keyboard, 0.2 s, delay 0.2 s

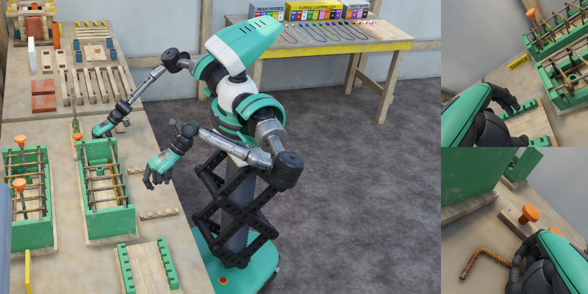R -463 1289 1880, -9 99 -5, -88 -11 -46, 0, tips 17 36 105, 19 53 107, 6 44 63, -10 41 57, -21 38 54. L -132 1010 1288, 0 100 0, 88 0 47, 41, tips 15 -19 125, 24 -74 125, 6 -74 126, -9 -40 65, -21 -39 60. Base. Camera 1284, 4 55 83, 100 -7 0

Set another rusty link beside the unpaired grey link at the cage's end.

R> r15 q1 L> x1
